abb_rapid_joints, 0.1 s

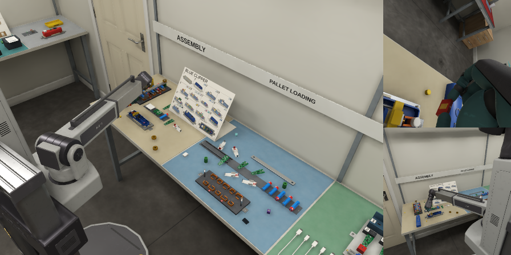R joints -14 84 228 39 -96 -139, 676 277 916, 21 27 -94, -83 56 -2, 3, tips 18 30 104, 18 65 104, 7 33 70, -8 29 64, -17 31 57. Torso joints 682. Base. Camera -373 -975 2065, 61 45 -65, 59 -81 -1
MoveAbsJ [-14.0,84.3,227.6,38.6,-96.1,-138.8], vmax, fine, tool0;
g_MoveTo 3.1;
Set_thumb [17.8,30.5,103.9];
Set_index [18.0,64.6,104.4];
Set_middle [6.7,32.6,69.8];
Set_ring [-7.5,28.8,64.4];
Set_little [-16.8,30.9,56.9];
Set_torso [682.0];
Set_base [0.0,0.0,0.0];

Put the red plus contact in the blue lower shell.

MoveAbsJ [-9.8,84.0,230.9,34.2,-104.7,-150.7], vmax, fine, tool0;
g_MoveTo 0.0;
Set_thumb [18.6,39.1,100.4];
Set_index [19.3,56.0,100.7];
Set_middle [6.6,32.9,69.4];
Set_ring [-7.7,29.0,62.9];
Set_little [-16.2,31.0,57.8];
Set_base [-0.1,0.1,0.0];
